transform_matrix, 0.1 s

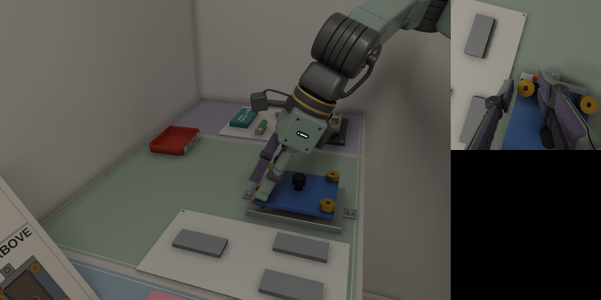R 739 42 887, 42 3 -91, 8 -100 0, 34. Camera 709 532 1204, 17 -87 -46, -98 -18 -3
matrix: 0.905 0.081 0.418 0.739 0.075 -0.997 0.032 0.042 0.420 0.003 -0.908 0.887; gripper: 0.034

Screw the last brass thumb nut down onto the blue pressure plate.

matrix: 0.914 0.099 0.393 0.739 0.092 -0.995 0.035 0.042 0.394 0.004 -0.919 0.887
